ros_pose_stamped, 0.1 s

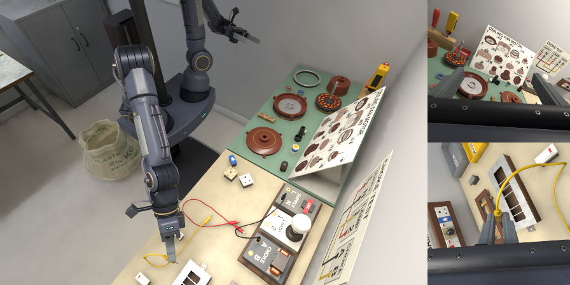R 540 -524 178, 45 -53 -72, -68 32 -66, 11. L 237 386 283, 99 -13 -7, -8 -90 43, 110. Base. Camera 751 -560 876, -39 47 -79, 80 60 -4
right_pose: {position: {x: 0.5400, y: -0.5235, z: 0.1778}, orientation: {x: -0.452, y: 0.810, z: -0.366, w: 0.075}}
right_gripper: {position: 0.0110}
left_pose: {position: {x: 0.2368, y: 0.3865, z: 0.2827}, orientation: {x: 0.723, y: 0.117, z: 0.653, w: 0.193}}
left_gripper: {position: 0.1100}
base: {forward: 0.0000, left: 0.0000, turn_left: 0.000}

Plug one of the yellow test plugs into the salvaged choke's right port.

right_pose: {position: {x: 0.5832, y: -0.5003, z: 0.1778}, orientation: {x: -0.484, y: 0.758, z: -0.435, w: -0.045}}
right_gripper: {position: 0.0000}
left_pose: {position: {x: 0.2370, y: 0.3865, z: 0.2826}, orientation: {x: 0.722, y: 0.116, z: 0.654, w: 0.194}}
